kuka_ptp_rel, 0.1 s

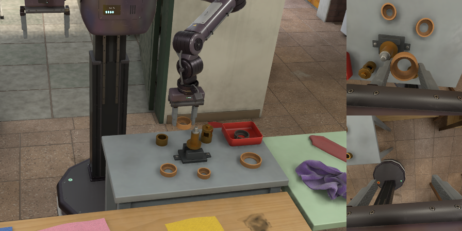R joints -16 146 33 100 -82 53 130, 448 -284 439, 0 0 -100, 0 -100 0, 110. L joints 102 26 -115 81 -72 14 -35, 553 147 153, 0 0 -100, 0 -100 0, 53. Torso joints 803. Base. Camera 1930 -336 1094, -80 26 -53, 26 96 8

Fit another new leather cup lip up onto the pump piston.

R: PTP_REL {A1 0.00, A2 0.04, A3 -0.02, A4 -0.07, A5 -0.03, A6 0.05, A7 -0.07}
L: PTP_REL {A1 0.61, A2 1.20, A3 -1.37, A4 0.08, A5 0.77, A6 0.49, A7 -1.18}
L: GRIP(51.2)
